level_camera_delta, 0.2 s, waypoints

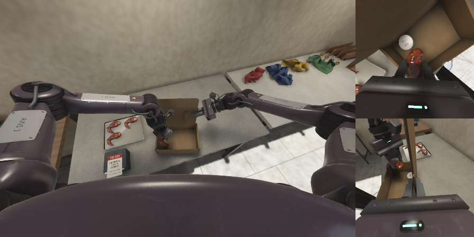R 85 564 383, -87 50 -4, -5 0 100, 8. L -72 630 287, 10 99 10, 72 0 -69, 39. Base. Head 0 57. Camera 1555, 0 84 54, 100 0 0

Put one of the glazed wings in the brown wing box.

R500500500500500500499 L500519499500499500498 B500500500 E499500
